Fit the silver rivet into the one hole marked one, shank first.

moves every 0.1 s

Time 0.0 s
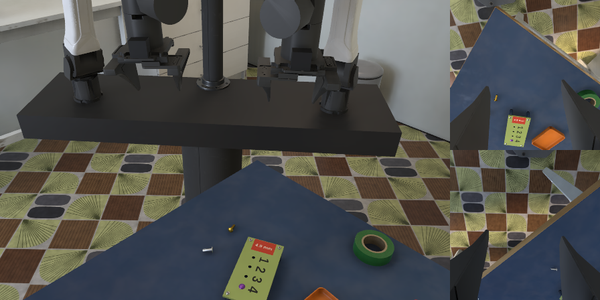C534 R468583422500600499600500494075 L531583412500600500600500491075

L500500500500500500460
L496502496500503501460
L489504490499508503463
L483508483499514504500
L478513475499519504500
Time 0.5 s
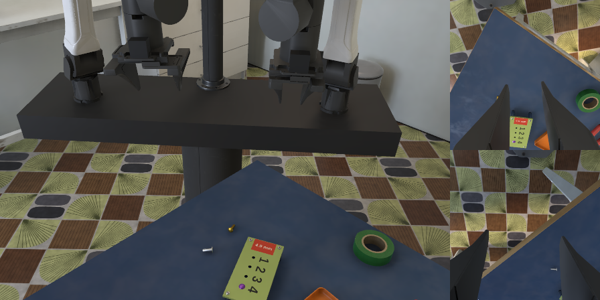C534 R468583422500600499600500494075 L530584411500600501599500486034

L474517468498524505500
L473519464497527506500
L473520462497529506500
L473520461497531506500
L472520461497532506500
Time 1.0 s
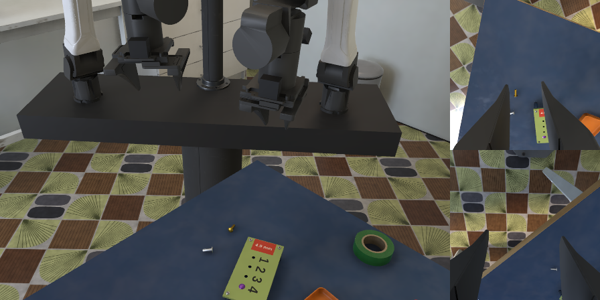C534 R468583422500600499600500494075 L523591400497600500592503460034

L471521461497533506500
L471521463497533506500
L472521464497533505500
L472521464497533505500
L472521465497533505500
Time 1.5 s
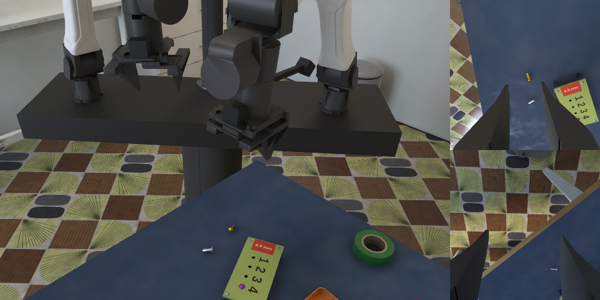C534 R468583422500600499600500494075 L515598389493600500574505432034

L472522467497532505500
L473522470498532505500
L473523473499532504500
L473524474499533504500
L473524475499533504500
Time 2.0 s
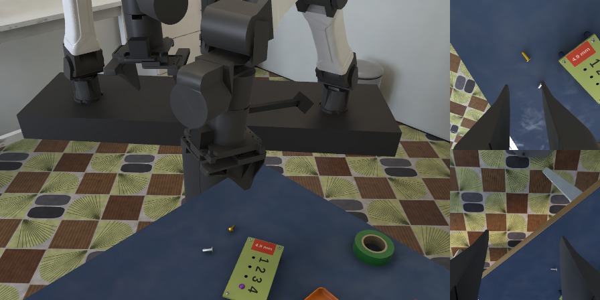C534 R468583422500600499600500494075 L507604378489599500548505412034

L474525477499533504500
L473524478499532504500
L472525478499532504500
L475532482499530503500
L480543488501528502500
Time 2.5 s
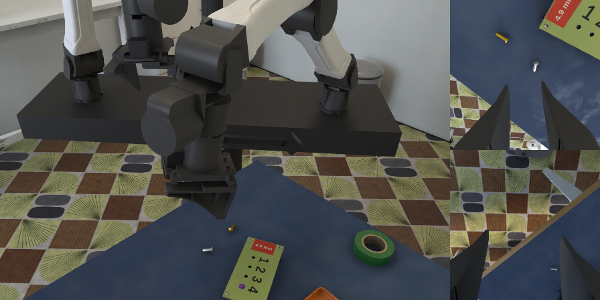C534 R468583422500600499600500494075 L498611370485599501517503402034

L487549495502523501500
L490549497
L491543497
L494535499
L494528500
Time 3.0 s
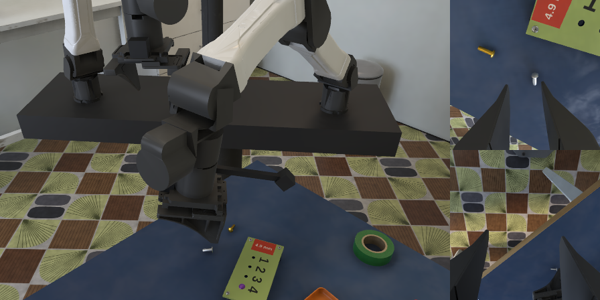C534 R468583422500600499600500494075 L497623369486599504503504400034

hold
hold
hold
L499516503502503499500
L505520498501503498500
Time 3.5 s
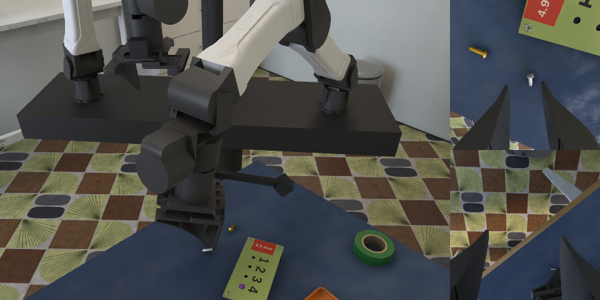C534 R468583422500600499600500494075 L496624367485599502502502400034

L510524492500504497494
L511527491499504497500
L511529492500504497494
L510528495
L508525496
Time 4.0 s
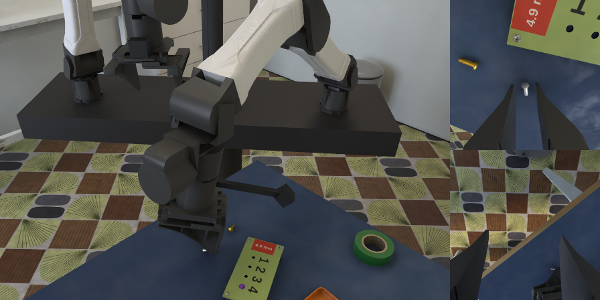C534 R468583422500600499600500494075 L497627365485599501499501400022

L506523498
L505522500
hold
L506519501501501497500
hold
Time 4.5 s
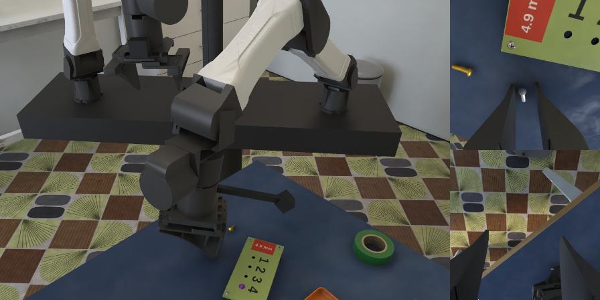C534 R468583422500600499600500494075 L497629365485599501498501400022

hold
L506516501501501497495
hold
hold
L505516500501501497495
hold
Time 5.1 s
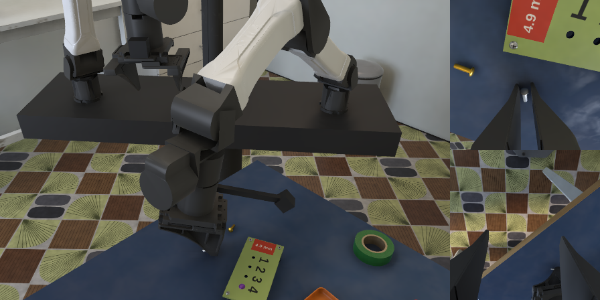C534 R468583422500600499600500494075 L497629365485599501498501400012

L505516500501501497497
hold
L505516500501500497497
hold
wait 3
R493500500 L501502499499502499500
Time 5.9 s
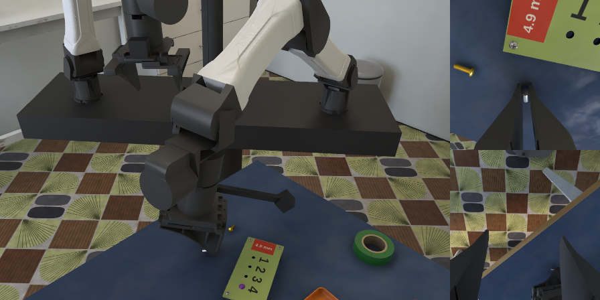C534 R468584422500600499600500494075 L497629365485599501498501400008

R485500501 L497487499498503501500
R473500502 L492473498496505502500
R460499503 L487462500495506503500
R449495504 L485461508497511503500
R444493505 L481464516499516503500
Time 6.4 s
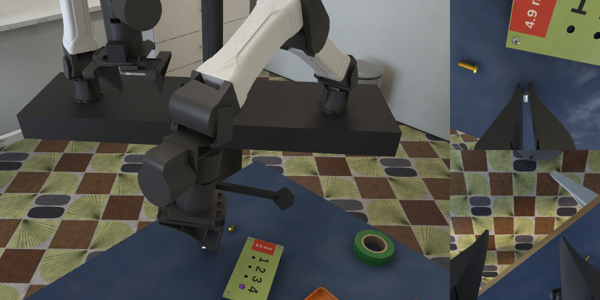C534 R458584423498600502600502491075 L496627367485599502494502400008

R441493506 L477469521499522503500
R441495506 L476475523499526503500
R447497506 L476481523499528502500
R454499505 L477485524500529502500
R466500505 L479487525500529502500
